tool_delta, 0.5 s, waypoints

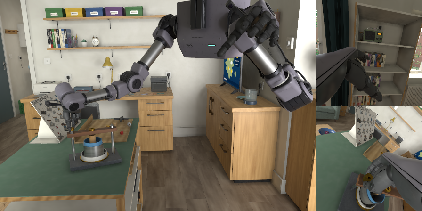R -442 412 1247, 0 100 0, -14 0 99, 21, tips 15 30 124, 22 66 125, 5 67 125, -12 43 55, -28 40 51. L 161 9 583, -66 59 -46, -24 42 87, 96, tips 15 12 123, 26 -105 124, 5 -106 125, -16 -106 122, -40 -102 103. Base. Camera 607, -1 24 97, 100 2 0

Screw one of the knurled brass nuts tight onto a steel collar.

R500502499500499558485t502520493i499490497m500488495r500500500l500500500 L500500500500500500500 B500500500
